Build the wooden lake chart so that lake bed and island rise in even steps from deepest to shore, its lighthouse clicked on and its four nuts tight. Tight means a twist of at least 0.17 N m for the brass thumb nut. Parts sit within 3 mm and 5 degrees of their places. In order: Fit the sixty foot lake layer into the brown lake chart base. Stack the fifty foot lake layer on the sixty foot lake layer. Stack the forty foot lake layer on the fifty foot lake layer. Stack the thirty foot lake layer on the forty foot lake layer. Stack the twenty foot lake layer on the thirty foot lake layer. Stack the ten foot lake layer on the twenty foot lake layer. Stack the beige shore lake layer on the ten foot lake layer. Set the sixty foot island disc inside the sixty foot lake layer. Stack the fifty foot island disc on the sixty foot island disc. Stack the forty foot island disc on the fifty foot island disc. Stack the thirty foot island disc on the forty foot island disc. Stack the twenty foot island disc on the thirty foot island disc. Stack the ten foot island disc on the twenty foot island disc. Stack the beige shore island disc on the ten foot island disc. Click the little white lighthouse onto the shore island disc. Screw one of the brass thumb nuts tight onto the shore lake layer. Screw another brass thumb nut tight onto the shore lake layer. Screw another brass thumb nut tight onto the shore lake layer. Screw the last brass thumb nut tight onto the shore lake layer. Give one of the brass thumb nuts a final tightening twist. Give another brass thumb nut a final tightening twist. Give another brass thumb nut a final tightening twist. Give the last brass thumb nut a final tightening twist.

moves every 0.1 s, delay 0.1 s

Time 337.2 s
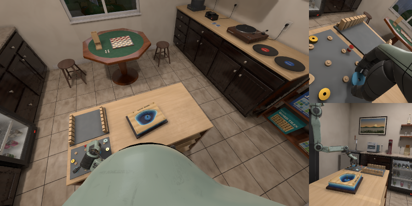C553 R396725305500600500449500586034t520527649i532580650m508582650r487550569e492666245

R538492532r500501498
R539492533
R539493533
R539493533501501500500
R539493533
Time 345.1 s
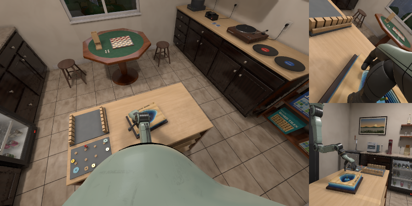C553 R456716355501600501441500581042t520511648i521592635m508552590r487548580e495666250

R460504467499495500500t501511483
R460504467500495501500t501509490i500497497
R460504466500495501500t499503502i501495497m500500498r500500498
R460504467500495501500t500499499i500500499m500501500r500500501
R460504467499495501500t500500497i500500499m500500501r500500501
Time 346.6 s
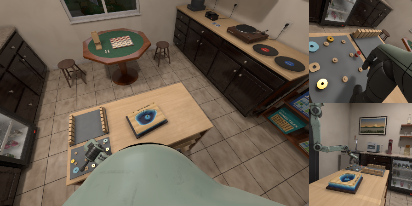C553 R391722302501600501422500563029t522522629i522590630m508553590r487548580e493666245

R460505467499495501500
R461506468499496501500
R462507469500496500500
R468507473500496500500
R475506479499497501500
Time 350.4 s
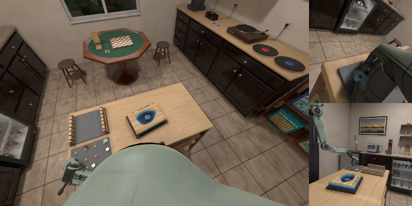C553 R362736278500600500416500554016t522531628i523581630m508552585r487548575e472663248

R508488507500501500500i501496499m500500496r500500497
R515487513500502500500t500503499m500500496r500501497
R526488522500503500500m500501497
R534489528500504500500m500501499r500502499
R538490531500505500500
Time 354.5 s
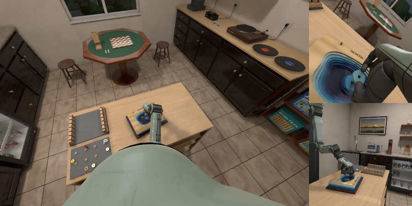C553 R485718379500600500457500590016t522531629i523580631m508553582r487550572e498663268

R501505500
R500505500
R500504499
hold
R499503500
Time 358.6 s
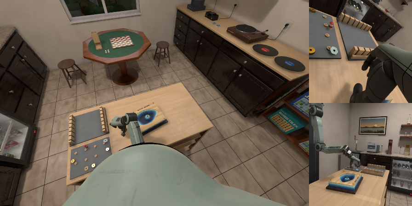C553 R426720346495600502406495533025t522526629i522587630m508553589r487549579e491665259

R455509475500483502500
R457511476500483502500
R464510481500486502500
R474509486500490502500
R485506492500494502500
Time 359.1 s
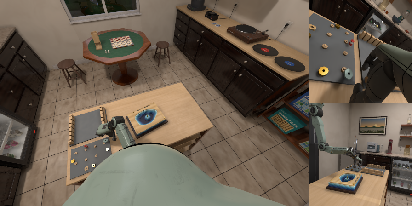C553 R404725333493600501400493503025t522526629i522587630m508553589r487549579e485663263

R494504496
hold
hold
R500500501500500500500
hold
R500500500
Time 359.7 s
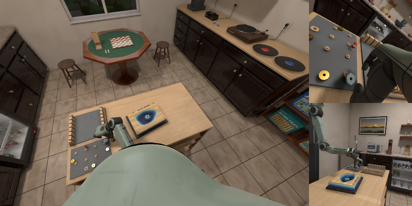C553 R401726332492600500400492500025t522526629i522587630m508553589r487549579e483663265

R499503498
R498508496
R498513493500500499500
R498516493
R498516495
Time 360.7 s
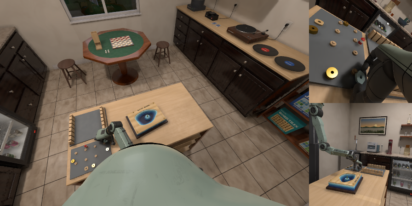C553 R400736329493600500400493500025t522526629i522587630m508553589r487549579e482662264

hold
Rt500502500i500498500
Rt500506500i501495500
hold
Ri501495500
Ri500495500
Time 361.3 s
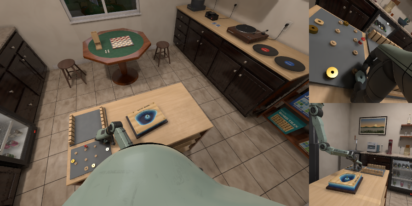C553 R400736329493600500400493500018t522531629i523582630m508553589r487549579e482662264

Ri500495500
Rt500502499i500495500
Rt500499499i500499499
Rt500501499i500498499m500500498r500500498
Rt501502499m500500496r500500496
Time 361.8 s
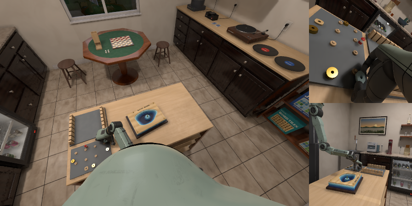C553 R400736329493600500400493500015t522531629i523578630m508553589r487549579e482662264

Rt501504499i501497499
R500499500i500496499m500500496r500500497
R500497500t500503499i501496499m500500496r500500497
R501494500m500500496r500500497
R503491501500501500500i501496499m500500496r500501497
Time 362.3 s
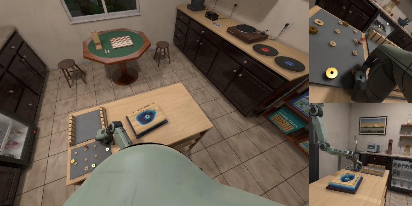C553 R400735329493600500400493500013t523533629i524577630m508553583r487549574e482663264

R509488505501503499500m500500496r500501497
R517486510501505499500
R527486516501508498500t500503499m500501498r500501498
R534486521502510497500
R539487524503511497500
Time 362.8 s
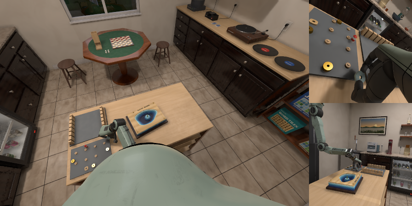C553 R410728334495600503401495510012t523533629i524577630m508553578r487550570e486664261

R541488525503512497500
R542489525502513497500
R542490526503513497500
R543492527503513496500
R543494526503513496500
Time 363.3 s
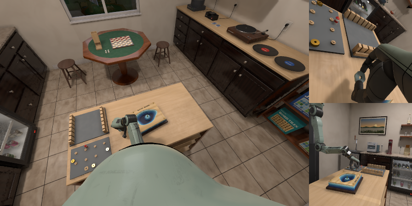C553 R433722348501600508405498533013t523533629i524576630m508554578r487550569e491665258

R543495526503513496500
R543495527503513496500
R543495527503513496500
R543495527503513496500
R543495527503513497500
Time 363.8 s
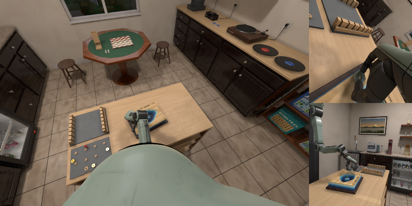C553 R457719363509599512416501555012t523533629i524576630m508554578r487550569e494665258

R543495527503514497500
R542496526503513496500
R539497524503512496500
R531500520503510497500
R522502515502507498500
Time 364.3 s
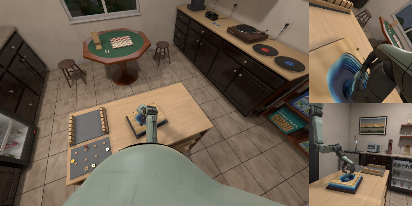C553 R480717376517598513432502573012t523533629i524576630m508554578r487550569e496664263

R513503508501504498500
R505502503
R501501501
hold
hold
R500500500499500501500
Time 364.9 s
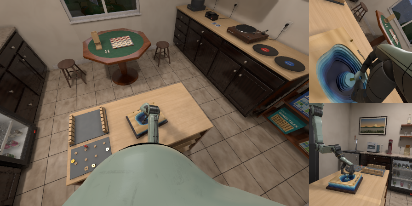C553 R485718379519597514436502577012t523533629i524576630m508554578r487550569e497663266

R500500500497500502500
R500501501495500504500
R500501501493501505500
R501500501492501505500
R501500501492500505500
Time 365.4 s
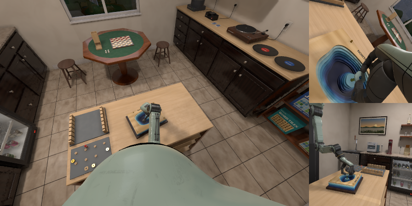C553 R485718379514599507436504577012t523533629i524576630m508554578r487550569e498662270

R500500500494500504500
R500500500496500503500
hold
hold
hold
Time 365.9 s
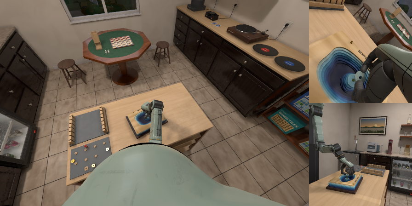C553 R485718379508600497436507576012t523533629i524576630m508554578r487550569e499661275

R499502500
R499504500
R499505499
R500506499
R500505500
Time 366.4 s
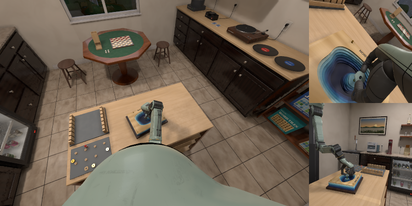C553 R484720379508600497436507576012t523533629i524576630m508554578r487550569e499661275

R500504500
hold
hold
hold
hold
R500503500
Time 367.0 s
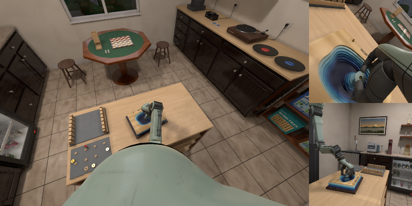C553 R484722379508600497436507576012t523533630i524576630m508554578r487550569e499661275

R500506500
R500508500t501504497i500498500
R500509500
R499507500
R499504501
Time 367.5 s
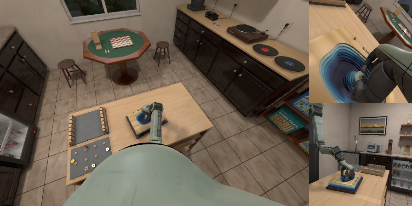C553 R484725379508600497436508576012t523534629i524577631m508554578r487550569e499661275

R499502501
hold
hold
Rt500501499i500498500
R499500500500501500500t499500500i500499500
Rt500499500i500501500
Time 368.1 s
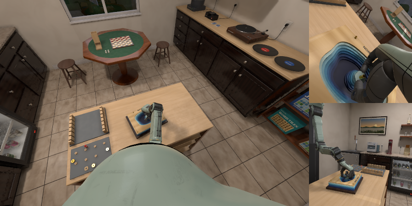C553 R484726379508600497436507576013t523534629i524577631m508554578r487550569e498661275

hold
R500499500499499500500t501499500i500502500
R500497500t501498500
R499491499500500500500t500495500i499506500m500500501r500500501
R496486496m500499506r500499505
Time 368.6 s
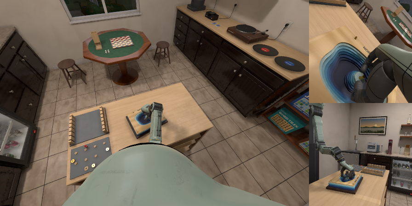C553 R484725379508600496436508576016t524531629i523579631m508554578r487550569e498661275

R489484489t499498499i499504499m500499509r500499507
R481485482m500499508r500499507
R472490474500499501500m500500506r500499505
R465496467r500499503
R463499464500499501500
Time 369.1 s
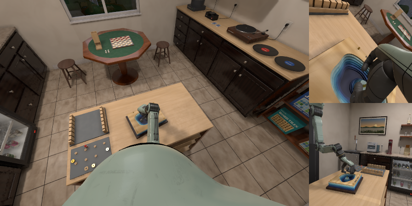C553 R476718371507600497435507576021t523528628i523584630m508552587r487549578e496663267

R462500463500499501500m500500501r500500501
R462501463500499501500
R462501464500499501500
R462502464500499502500
R462503464500499502500
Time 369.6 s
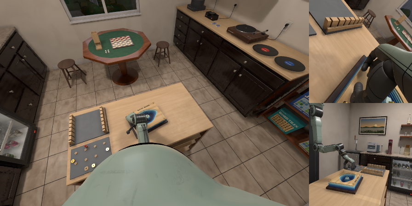C553 R455718351507600498434506575021t523528628i523584630m508553589r487548579e495666250

R462504463500499502500
R462504463500499502500
R462504464500498501500
R462504465
R462505464500499502500
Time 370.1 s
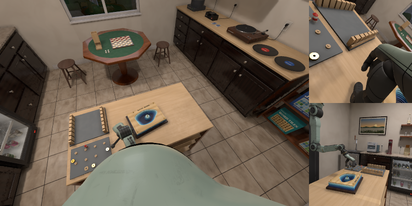C553 R433719331505600499433504574021t523528628i523584630m508553589r487548580e499666239

R462505464
R463505463500499502500
R462505463
R462505463499499502500
R462505464499498502500
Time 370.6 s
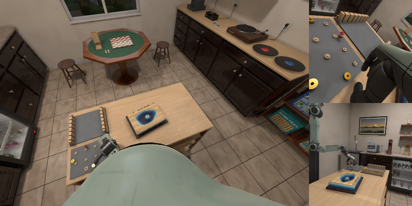C553 R412722311503600500432502573021t523528628i523584630m508553589r487548580e502666239

R462505464
R462505464500499501500
R463505465500499501500
R465505467
R471505473499499501500
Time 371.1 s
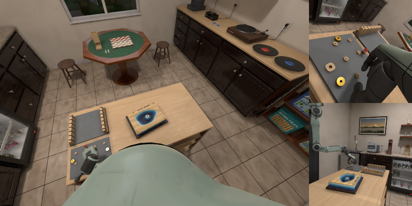C553 R391725291502600501430501571021t523528628i523584630m508553589r487548580e495666243

R479505480
R488503489
R496502496500500501500
R499501499
hold
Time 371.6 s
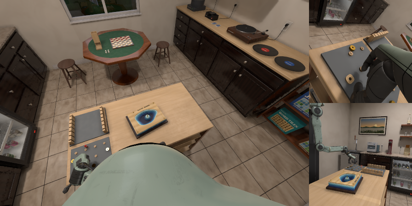C553 R381727282501600501430500571021t523528628i523584630m508553589r487548580e489666244

hold
R498504499
R497508497
R496512496
R495516495500499500500
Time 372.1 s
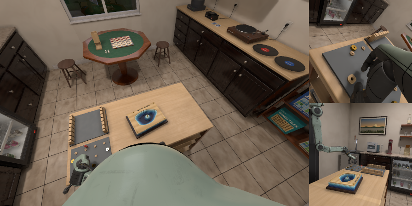C553 R380729281500600500430500571021t523528628i523584630m508553589r487548580e488666245

R497516497
R499514499
R500509500
R500505500
hold
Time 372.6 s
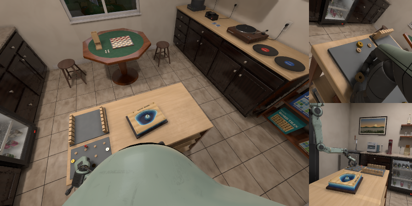C553 R379737280500600500429500570021t523528628i523584630m508553589r487548580e486665245

hold
Rt500502500i500499501
Rt500505500i501496501
hold
Ri500496500
Rt500502500i500496500
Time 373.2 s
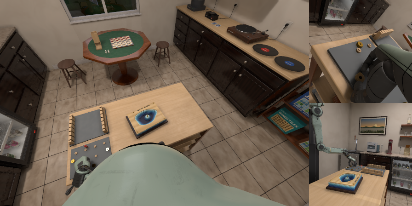C553 R378737280500600500429500570015t523532628i523581630m508553589r487548580e486665245

Ri500496500
Rt499502500i500496501
Rt499503500i500496501
Rt500503500i501496501
Rt500500499i500499500
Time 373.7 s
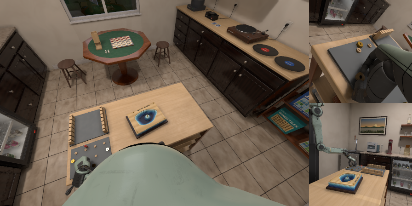C553 R378737280500600500429500570010t522535629i524576630m508553589r487548580e486665245

Rt501502499i501498499m500500496r500500497
Ri500498498r500500496
Rt500504499i500497499m500500496
R501500500t500503499m500500496r500500497
R501498500m500500496r500500497
R501494501m500500496r500500497
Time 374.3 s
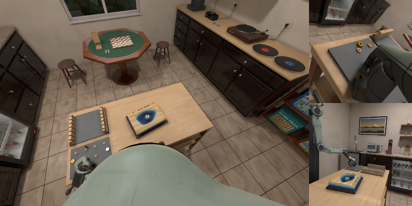C553 R378737280500600500429500570009t522536628i524575630m508553584r487548575e486665245

R503490503t500503499i500496499m500500496r500501497
R510487509500501500500
R518486517m500501497r500501498
R527487526500502500500
R534488533500503500500r500501498
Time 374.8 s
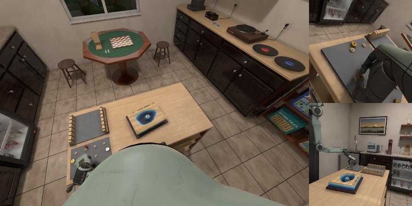C553 R383731284500600500430500571008t522536628i524574630m508553579r487550571e491666244

R538490536500503500500
R539490537500503500500
R539490537500503500500
R539490537501503500500
R539492537501503499500
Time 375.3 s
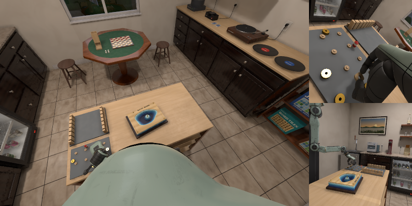C553 R403725303499600499433500575008t522536628i524574630m508554577r487551569e501666240

R539493537501503499500
R539494538501503499500
R539495539501503499500
R539497538500503499500
R539497538500503499500
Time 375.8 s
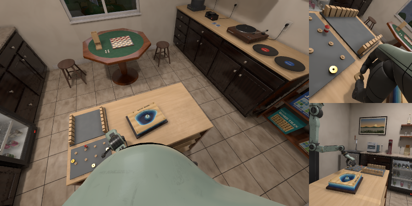C553 R425721324500600500437500578008t522536628i524574630m508554577r487551569e502666236

R539496538501503499500
R539496538501503499500
R540496538500503499500
R540496538500503500500
R539496538501503499500
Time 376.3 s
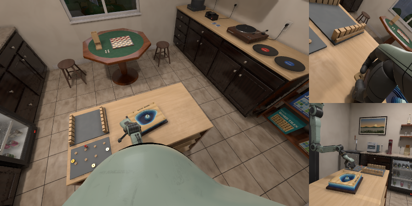C553 R448719344500600500442500581008t522536628i524574630m508554577r487551569e497666242

R539496538501503499500
R539496538500503499500
R539496538500503499500
R538497537500504499500
R537498535
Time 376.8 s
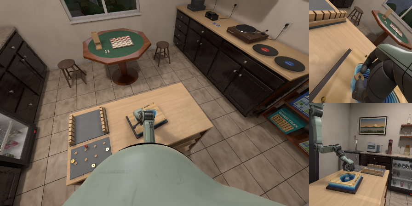C553 R470717365499600500446500584008t522536628i524574630m508554577r487551569e496665257

R530500529501502499500
R522502521501502499500
R513503511
R505502504
R501501502
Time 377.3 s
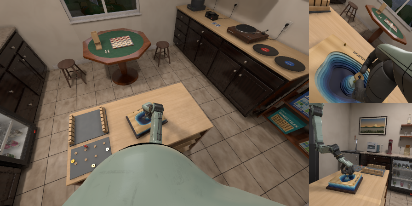C553 R484718379500600500449500586008t522536628i524574630m508554577r487551569e498662269

hold
hold
hold
R500501499
R500502499
R500504500
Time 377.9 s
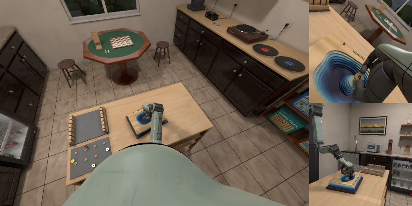C553 R485718379500600500449500586008t522536628i524574630m508554577r487551569e499662270

R501505500
R501505500
R500505500
R500504500t501503500i501496498
hold
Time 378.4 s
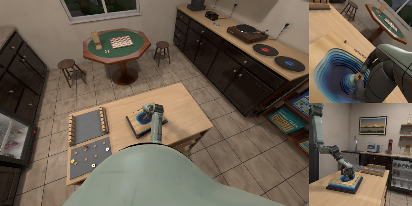C553 R485721379500600500449500586008t522536628i524574630m508554577r487551569e499662270

R499502500
hold
hold
R499499499
R499497500
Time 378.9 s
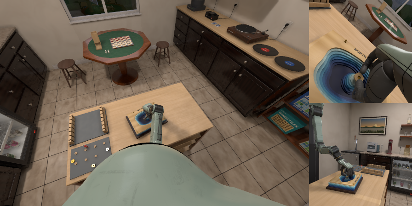C553 R485721379500600500449500586009t522536630i524573630m508554577r487551569e498662270

R500495500
R500493500t501505498
R500494500t501504498i500498499m500500501r500500501
R500496500t500503498m500499502r500500502
Ri500498500m500499503
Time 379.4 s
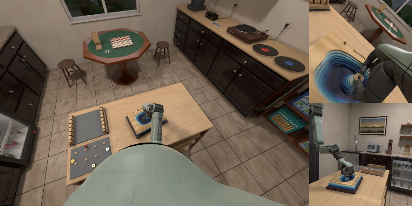C553 R485719379500600500449500586009t523536630i524573630m508554578r487551569e499662270

Rm500499503r500499502
hold
hold
R501501501
R501502502
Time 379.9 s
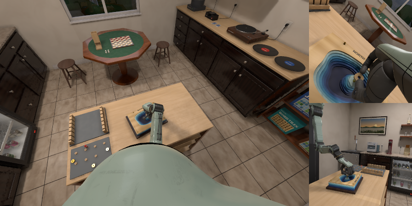C553 R485718379500600500449500586008t523536629i524574631m508552581r487550572e499662270

R501504502
R500505502
R500505501
R500505500
R500506499
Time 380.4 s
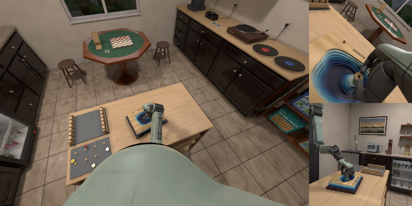C553 R485720380500600500449500586008t523536628i524574631m508552581r487550572e499662271

R500505499
R500503500
hold
hold
R500500500i501497498r500500501
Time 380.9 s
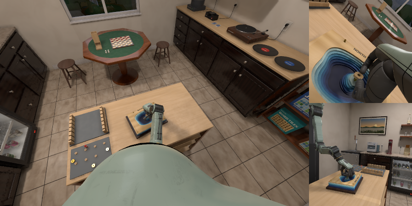C553 R485722380500600500449500586007t522537628i524573631m508552581r487550572e499662271

R500498500
R500495500r500501500
R500493500i500498499
R500494500
R500496499r500499500
